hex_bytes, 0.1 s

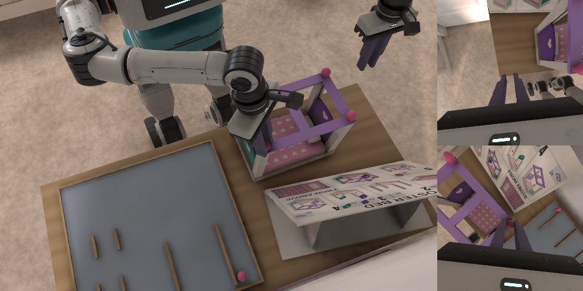R 95 738 317, 23 97 -13, -50 0 -87, 22. L 389 787 580, 3 99 -10, -94 0 -34, 20. Base. Camera 963, -1 92 40, 100 1 0

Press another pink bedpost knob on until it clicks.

80F8007C27FD81C804FFF800800800800800800D81800800800
